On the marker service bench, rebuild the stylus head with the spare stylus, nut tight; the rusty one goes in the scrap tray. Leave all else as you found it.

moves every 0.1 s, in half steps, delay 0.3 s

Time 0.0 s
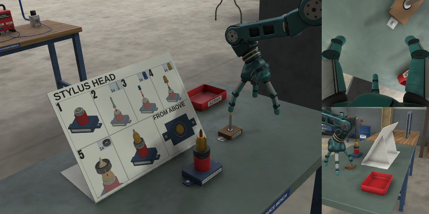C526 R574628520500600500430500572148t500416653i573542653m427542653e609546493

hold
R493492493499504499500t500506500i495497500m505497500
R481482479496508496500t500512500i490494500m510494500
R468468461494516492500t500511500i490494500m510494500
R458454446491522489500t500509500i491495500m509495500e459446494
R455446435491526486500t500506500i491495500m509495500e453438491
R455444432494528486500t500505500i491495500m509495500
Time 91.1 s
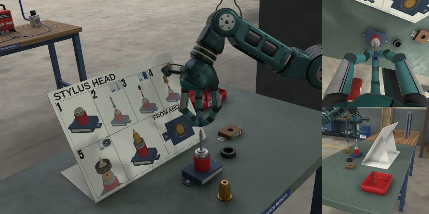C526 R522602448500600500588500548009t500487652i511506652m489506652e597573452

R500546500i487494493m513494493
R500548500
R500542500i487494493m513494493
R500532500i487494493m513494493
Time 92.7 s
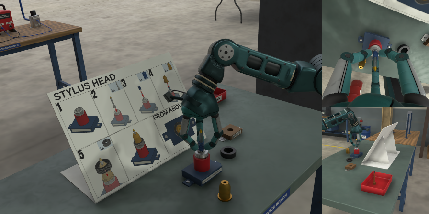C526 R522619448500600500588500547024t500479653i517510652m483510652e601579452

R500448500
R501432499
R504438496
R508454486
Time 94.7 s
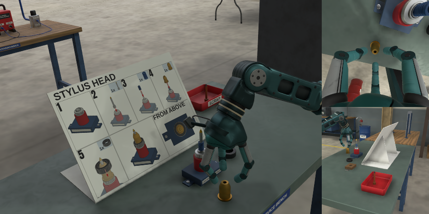C526 R534626423500600500587500549044t500469653i527515652m474515652e612588440

R500512500t500503499i498499499m502499499
R500526500t500506498i494496498m507496498
R500540500t500502500i499499500m502499500
R500546500t500504499i495497499m505497499
R500542500t500502501i499499501m501499501
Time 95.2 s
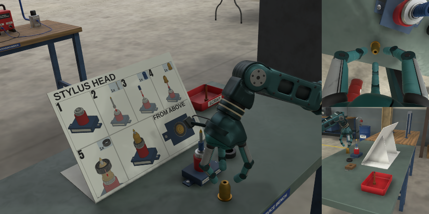C526 R534626423500600500587500549044t500470653i526515652m474515652e612588440

R500532500t500508501i494496501m506496501
R500518500t500500501i500500501m501500500
Rt500507497i491495496m509495496
Rt500504500i498499500m503498500
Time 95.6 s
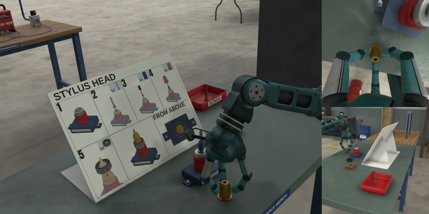C526 R534635423500600500587500549033t500475652i522513651m479512651e613589440

Ri497499501m498501501
Rt500502499i497498499m503498499
Rt500507496i489494494m511494494
R500492500t500510494i485492491m516491491
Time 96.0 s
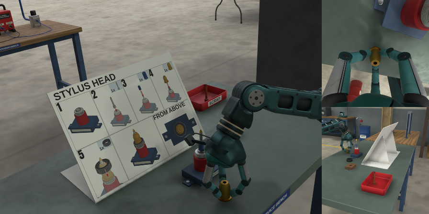C526 R534638423500600500587500549024t500480652i518510651m483510651e614589440

R500478500t500508496i489494494m511494494
R500452500
R500424500m511494495
R500404500t500509496i488493494m513493494
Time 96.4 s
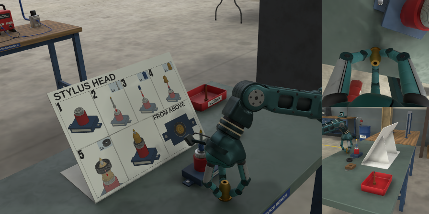C526 R534637423500600500587500549022t500481652i517510651m483510651e614589440

R499396501t500511495i486492492m515492492
R496396510t500512494i485492491m516491491
R489400523i485492491
R481420543i485492492
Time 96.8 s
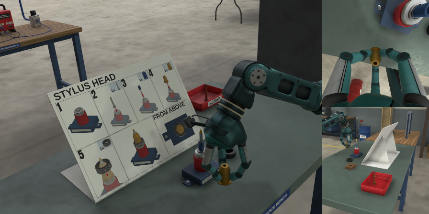C526 R534623423500600500587501549022t500481651i517510651m483510651e611587440

R472448564i485492492
R466476579
R461492584
R466500573
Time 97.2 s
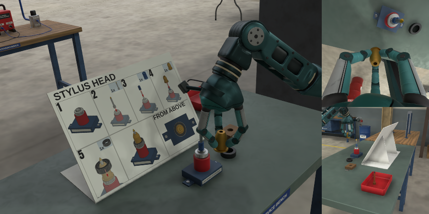C526 R531601429500600500587500549021t500481651i517510651m483510651e601578444

R477500553
R488498527
R496498510
hold
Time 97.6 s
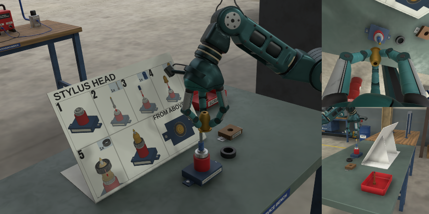C526 R524600444500600499587500549021t500481651i517510651m483510651e597574450

hold
hold
R500508500
R501520499t500511495i484493492m516491491
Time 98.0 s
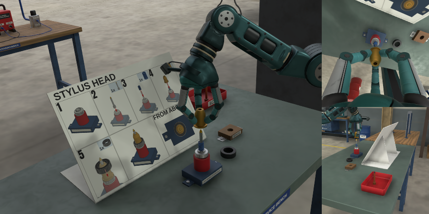C526 R522600448500600500587500549021t500481651i517510651m483510651e596572452

R501530499i484493492
R501536499i484493492
R501538501i484493492
R501538501i484493492
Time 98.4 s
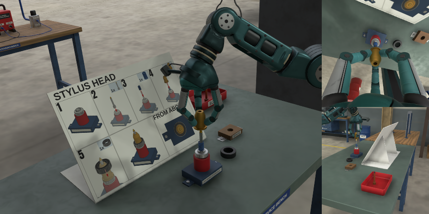C526 R522603448500600500587500549021t500481651i517510651m483510651e597574452

R501536501i484493492
R501536499i484493492
R500532500i484493492
R500528500i484493492
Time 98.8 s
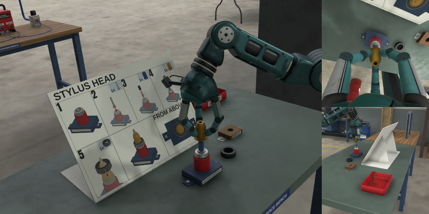C526 R522610448500600500587500549022t500481651i517510651m483510651e599576452

R500520500i484493492m517491491
R501516499t500508496i488495494m513493493
R500508500t500503499i496498498m504498498
Rt500499500i501500500m499500500
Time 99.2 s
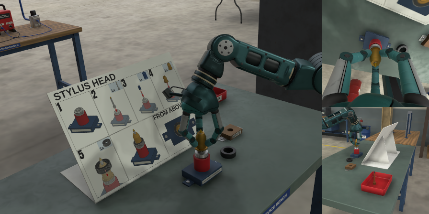C526 R522617448500600500587500549022t500481651i517510651m483510651e601578452

Rt500499500m499501500
R500502500t500498500i501501500m499501500
Rt500498500i502501500m498501500
Rt500494500i505503500m495503500
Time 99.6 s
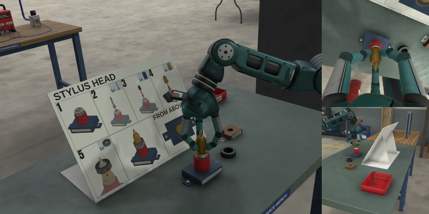C526 R522619448500600500587500549024t500480652i518510651m482510651e601578452

Ri505503501m495503501
Rt500495501
R500498500t500496501i504502501m496502501
R500486500t500492501i508504501m492504501
